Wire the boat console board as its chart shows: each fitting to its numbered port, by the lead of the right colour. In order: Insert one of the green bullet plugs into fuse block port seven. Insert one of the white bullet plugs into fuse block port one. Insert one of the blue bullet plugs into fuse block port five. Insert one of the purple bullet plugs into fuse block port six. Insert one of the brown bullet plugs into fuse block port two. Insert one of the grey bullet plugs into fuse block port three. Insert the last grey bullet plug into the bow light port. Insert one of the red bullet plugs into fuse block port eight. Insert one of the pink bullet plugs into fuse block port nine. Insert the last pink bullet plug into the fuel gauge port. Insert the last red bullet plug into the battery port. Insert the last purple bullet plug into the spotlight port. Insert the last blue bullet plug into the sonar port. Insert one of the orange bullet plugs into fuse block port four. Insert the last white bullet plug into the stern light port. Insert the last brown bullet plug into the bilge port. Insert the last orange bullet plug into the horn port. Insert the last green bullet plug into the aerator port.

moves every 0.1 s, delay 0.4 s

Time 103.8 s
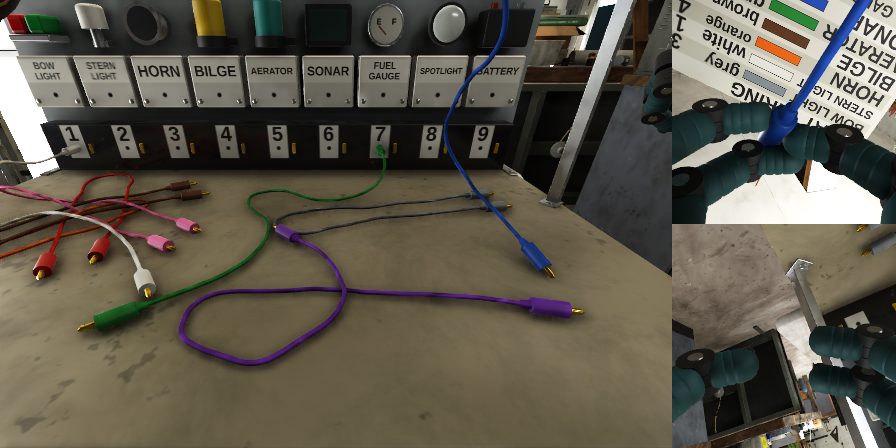C529 R585521326500574567407475527026t500478630i512521631m488521631e639472235 L526426326588506548453536581000t500508629i512486632m488504628e445491297 E500529

L476545508492503517500
L476545509492502516500
L477544511492499515500t500485488i500518490m500508494
L478543512493495514500t500486490i500517491m500507495
L480539512494489511500t500488491i500515492m500505496
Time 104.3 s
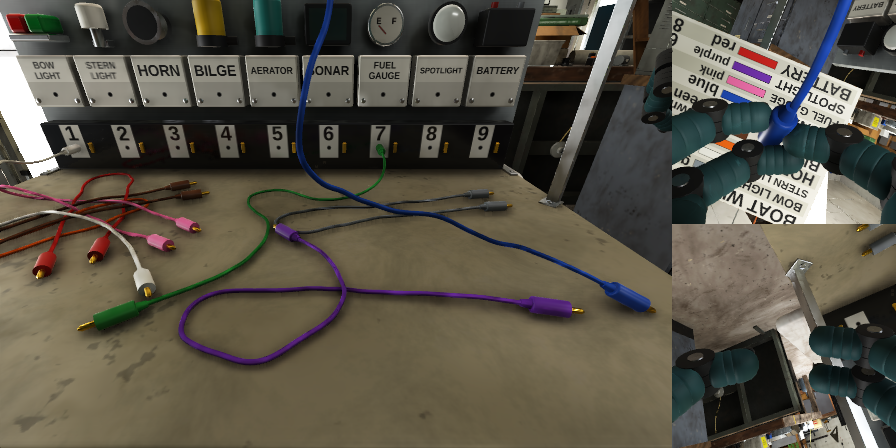C529 R585521326500574567407475527026t500478630i512521631m488521631e639472235 L512451329583539541446533578000t500508629i512486632m488504628e431495295 E500529

L481535511496485508500
L483532511496484506500e493513493
L484531513496483505500
L485531514496483505500
L485530515496483505500
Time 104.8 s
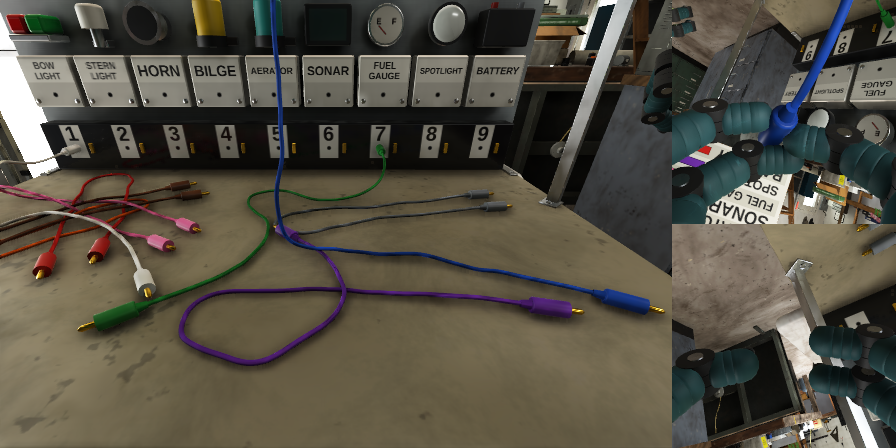C529 R585521326500574567407476528026t500478630i512521631m488521631e639472235 L499476335567564538434528569000t500508629i512486632m488504628e421498292 E500529

L485530515495483504500
L484530515495483504500
L484531515495483504500
L485530515495482504500
L486530516494483503500
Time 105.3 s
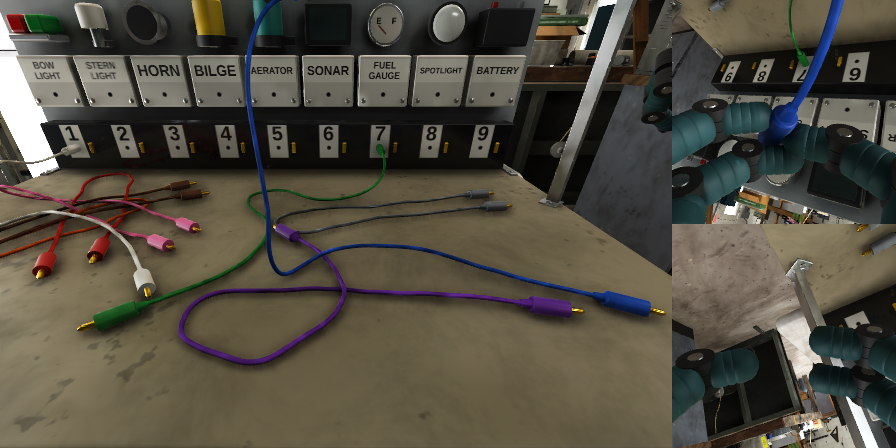C529 R585521326500574567407476528026t500478630i512521631m488521631e639472235 L490493342546573551413525543000t500508629i512486632m488504628e418504288 E500529

L486530516494483503500
L486531517494483502500
L486532518495483502500t500487491i500516492m500506496
L487534521495485502500t500488491i500515492m500505496
L489537523496486501500t500486490i500517491m500506495
